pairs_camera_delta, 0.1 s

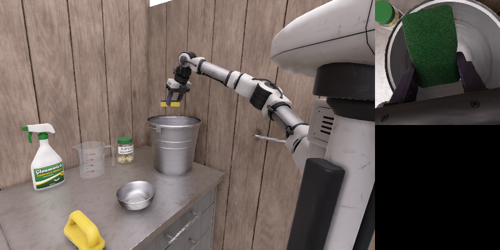R -72 -112 925, -32 77 55, 78 -11 62, 49. Camera 453, 4 -97 -23

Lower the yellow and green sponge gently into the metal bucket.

position x=-4 y=+17 z=+6 rotation rx=-1.2 ry=+0.2 rz=-0.9 grip=-1
